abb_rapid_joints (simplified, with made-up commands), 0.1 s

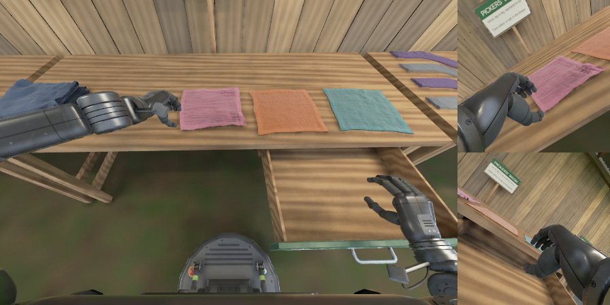R joints 21 112 -92 137 -85 -76 155, 299 -412 837, 76 1 -66, 66 0 76, 45, tips 15 17 124, 21 77 125, 4 77 125, -13 77 122, -27 79 109. L joints 99 62 -92 125 41 -55 77, 534 178 906, 29 -21 -93, -95 8 -31, 46, tips 15 -16 124, 21 -77 125, 4 -78 125, -13 -78 121, -27 -80 109. Torso joints 190. Base. Head 0 47. Camera 145 -1 1261, 56 0 -83, 0 -100 0
T_ROB_R: MoveAbsJ [21.1,112.2,-91.9,136.5,-84.9,-76.3,155.2], v10, fine, tool0;
T_ROB_R: g_MoveTo 45.5;
T_ROB_R: Set_thumb [15.0,16.7,124.4];
T_ROB_R: Set_index [21.3,77.5,124.9];
T_ROB_R: Set_middle [4.2,76.8,125.3];
T_ROB_R: Set_ring [-12.5,77.5,121.6];
T_ROB_R: Set_little [-27.1,79.2,109.0];
T_ROB_L: MoveAbsJ [98.9,62.0,-92.2,124.7,40.5,-54.6,76.7], v10, fine, tool0;
T_ROB_L: g_MoveTo 45.9;
T_ROB_L: Set_thumb [14.7,-16.5,124.3];
T_ROB_L: Set_index [21.0,-77.2,125.3];
T_ROB_L: Set_middle [4.1,-77.6,125.0];
T_ROB_L: Set_ring [-12.6,-77.6,121.4];
T_ROB_L: Set_little [-27.4,-79.6,109.3];
Set_torso [190.2];
Set_base [0.0,0.0,0.0];
Set_head [-0.1,47.1];

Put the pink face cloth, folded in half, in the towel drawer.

T_ROB_R: MoveAbsJ [24.2,109.2,-85.1,136.8,-77.8,-70.3,150.8], v300, fine, tool0;
T_ROB_R: g_MoveTo 45.4;
T_ROB_R: Set_thumb [15.2,16.8,124.4];
T_ROB_R: Set_middle [4.3,76.9,125.3];
T_ROB_R: Set_ring [-12.5,77.2,121.6];
T_ROB_R: Set_little [-27.1,79.4,109.0];
T_ROB_L: MoveAbsJ [99.4,60.2,-92.3,121.9,42.2,-55.6,75.3], v150, fine, tool0;
T_ROB_L: g_MoveTo 46.1;
T_ROB_L: Set_thumb [14.8,-16.2,124.3];
T_ROB_L: Set_index [21.0,-77.2,125.2];
T_ROB_L: Set_middle [4.1,-77.7,124.9];
T_ROB_L: Set_ring [-12.6,-77.8,121.4];
T_ROB_L: Set_little [-27.4,-79.8,109.3];
Set_base [-0.1,0.0,0.0];
Set_head [0.0,47.1];
